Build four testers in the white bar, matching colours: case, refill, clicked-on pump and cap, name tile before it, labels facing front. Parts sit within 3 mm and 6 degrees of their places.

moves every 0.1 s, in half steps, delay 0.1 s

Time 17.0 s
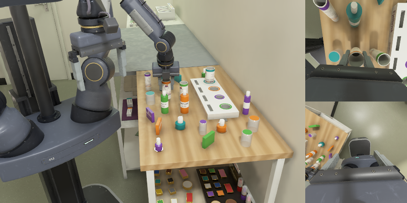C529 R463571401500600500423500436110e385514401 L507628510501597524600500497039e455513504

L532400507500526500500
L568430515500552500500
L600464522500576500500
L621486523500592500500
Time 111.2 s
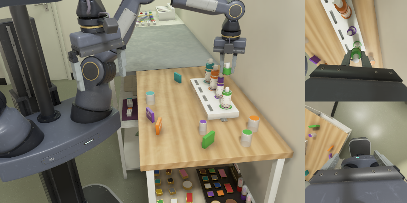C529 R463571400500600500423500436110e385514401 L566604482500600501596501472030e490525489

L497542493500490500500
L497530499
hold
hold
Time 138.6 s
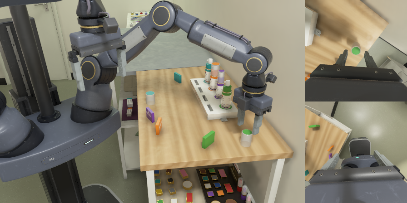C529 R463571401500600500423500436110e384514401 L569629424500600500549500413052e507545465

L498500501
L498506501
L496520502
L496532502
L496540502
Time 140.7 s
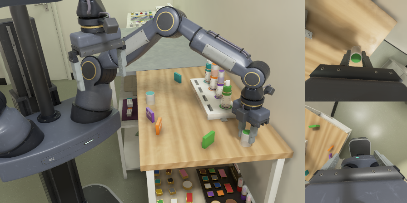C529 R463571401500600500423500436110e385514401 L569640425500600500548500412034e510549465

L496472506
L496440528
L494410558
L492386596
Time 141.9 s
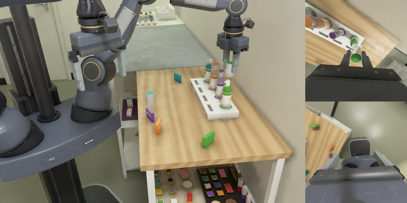C529 R463571401500600500423500436110e385514401 L565598476501600500548500412033e490525492

L497520508
L496512502
L496504500
hold
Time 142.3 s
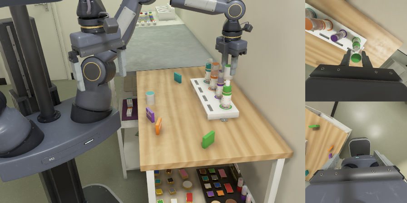C529 R463571401500600500423500436110e385514401 L565602478501600500548500412033e490526493

hold
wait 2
L500504500
L500510500499500503500
L500518500
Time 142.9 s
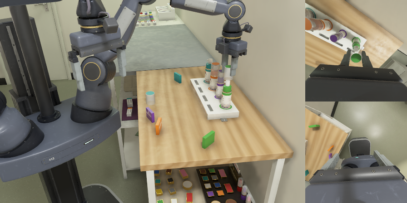C529 R463571401500600500423500436110e385514401 L565603478500600500548500412033e490526493

L497524499500500500500
L496524500
L496520502
L496516502
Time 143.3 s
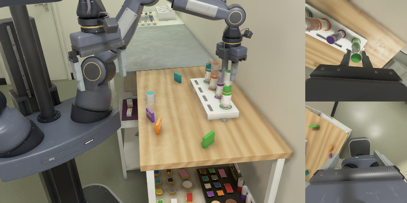C529 R463571401500600500423500436110e385514401 L566609478500600500548500412034e492527493

L497514499
L497512499
L498510501
hold
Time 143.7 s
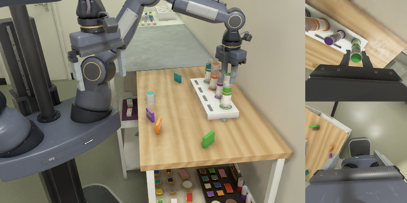C529 R463570401500600500423500436110e385514401 L565611478500600500548500412034e492527493

hold
L496496500499500498505
hold
hold
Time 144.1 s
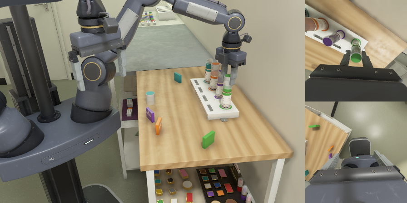C529 R463571401500600500423500436110e385514401 L565612478500600500548500412035e493528493

hold
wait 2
L498508501
L498520501
L496524502
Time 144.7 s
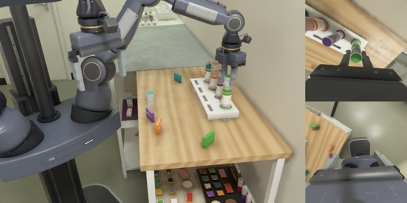C529 R463571401500600500423500436110e385514401 L566613478500600500548500412035e493528493

L496522502
L496524502
L496530502
L497530499
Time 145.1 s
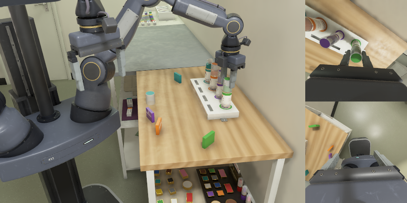C529 R463570401500600500423500436110e385514401 L566615478501600500548499412035e494528493

L497524499
L496508500
L496494500
L496482500
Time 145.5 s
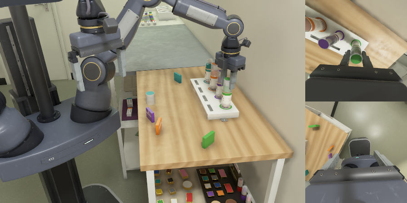C529 R463571400500600500423500436110e385514401 L566616478501600500548500412035e494529492

L496472500
L496476500
hold
L497494499
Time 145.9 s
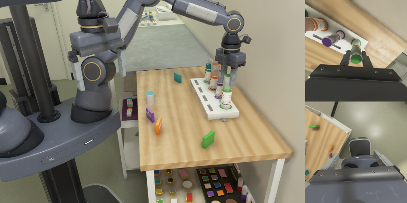C529 R463570401500600500423500436110e385514401 L565613478501600500548500412035e493528493

hold
hold
hold
L496510500
L496520500500500500514
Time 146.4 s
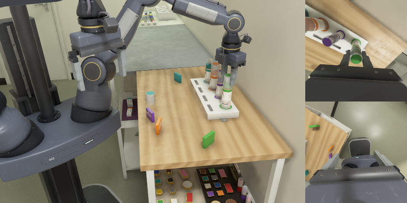C529 R463571401500600500423500436110e385514401 L566613478500600500548500412035e493528492

L497516499
hold
hold
L496498502
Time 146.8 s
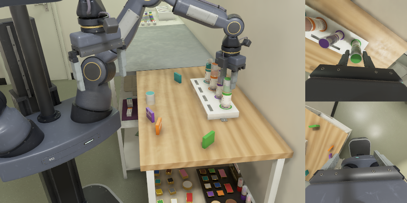C529 R463571401500600500423500436110e385514401 L566616478500600500548500412048e493528492

hold
L496496502
L497486499
L497472499
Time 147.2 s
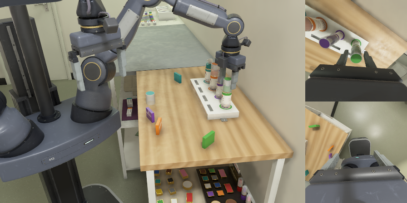C529 R463571401500600500423500436110e385514401 L565615478500600500548500412049e493528492

L498450501
L497436499500500500521
L495450494500504500500
L489474485500512500500
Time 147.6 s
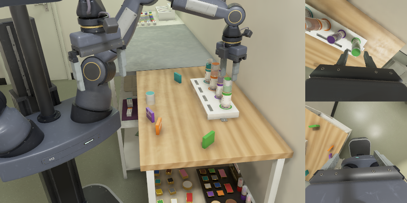C529 R463571401500600500423500436110e385514401 L565605478500600500548500412049e491526493

L474492457501534497500
L457496425503556492500e475484503
L443498396502574490500
L436502384501584488500
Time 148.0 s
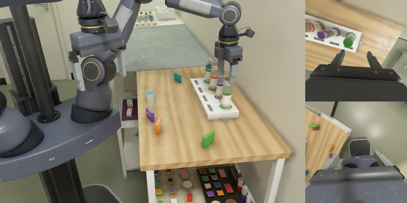C529 R463571401500600500423500436110e385514401 L559604466504600501520500402070e487524493

L437520382499588487500
L436540380497588488500
L437562382496584491500
L439578392494578492500
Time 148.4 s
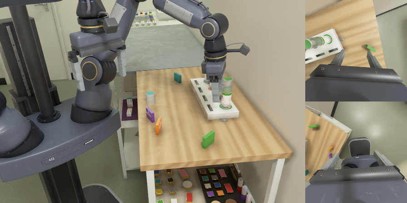C529 R463571401500600500423500436110e385514401 L547610441511599495457500410070e484522491

L454582420495558494500
L471572452496536495500
L485550478497516499500
L493528494
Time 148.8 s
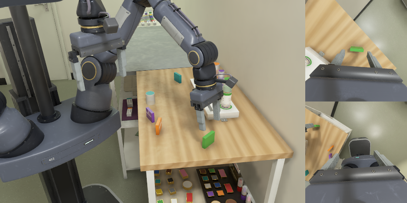C529 R463571400500600500423500436110e385514401 L538626426512599488427500432070e490525485

L498510501
hold
hold
hold
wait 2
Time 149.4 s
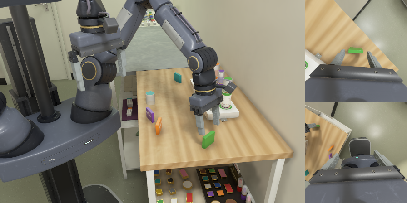C529 R463571401500600500423500436110e385514401 L538629426512599488427500432070e492527484

L498500501
L496506502
L496518502500498500500
L498528501
L498532501
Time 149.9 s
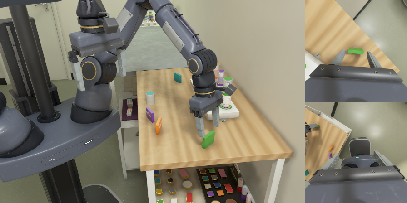C529 R463571401500600500423500436110e385514401 L538632426511599488427500431070e492527484

L498530501499500498460
L496522502499500498460
L496512500500500500460
hold
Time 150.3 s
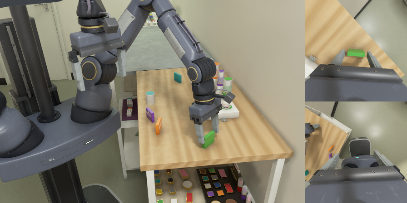C529 R463571401500600500423500436110e385514401 L538638426512598487427500431056e495529482

L497498499500500500460
L498498501500500500490
L498498501500500500490
L498498501500500500490
L497498499
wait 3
L500484513499494498500
L504468533499484498500
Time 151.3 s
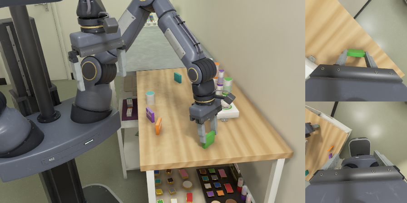C529 R463571401500600500423500436110e385514401 L538638426512599488427500431053e495529481

L515442575500464500500
L523428611501446502500
L527442635500434500500
L529468643500430500500
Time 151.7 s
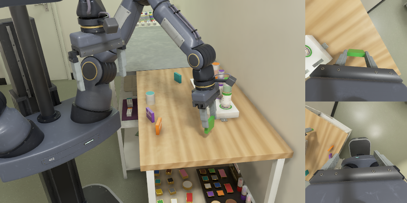C529 R463571401500600500423500436110e385514401 L541628440514598490445500416053e487523489

L529490639501432502500
L528496632503434501500
L519506599502450499500
L511514563502470499500
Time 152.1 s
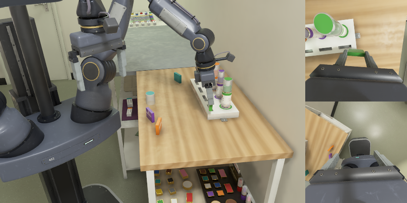C529 R463571401500600500423500436110e385514401 L548624469517599498492500400053e480520496

L504520527500486500500
L500522509
L496514502
hold
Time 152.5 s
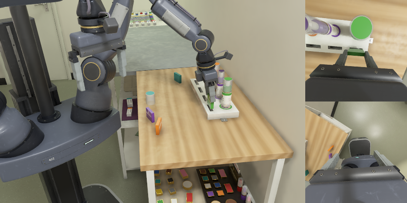C529 R463571400500600500423500436110e385514401 L550628477517599501507500400053e482521496

L497498499
hold
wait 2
L497496499
L497494499
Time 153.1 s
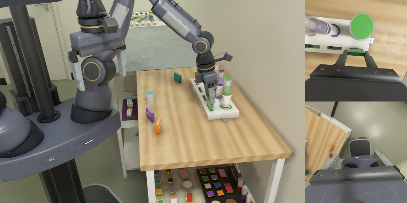C529 R463571401500600500423500436110e385514401 L550629477517599501507500400053e482521496

L499500498
L498508501
L498514501
L496514502e511506504
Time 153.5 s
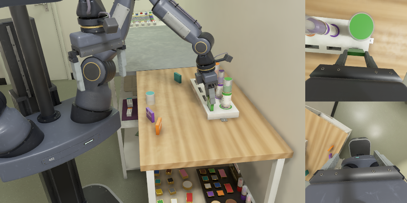C529 R463571401500600500423500436110e385514401 L550630477517599501507500400053e482521496

L496514500
L498516501
L498512501
L498508501
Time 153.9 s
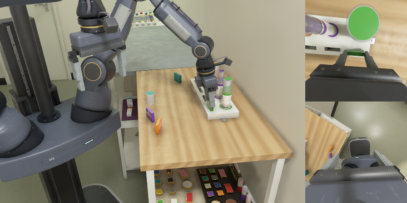C529 R463571401500600500423500436110e385514401 L550633477517599501507500400053e485523496

hold
L497500499
hold
hold
L497500499500500500514
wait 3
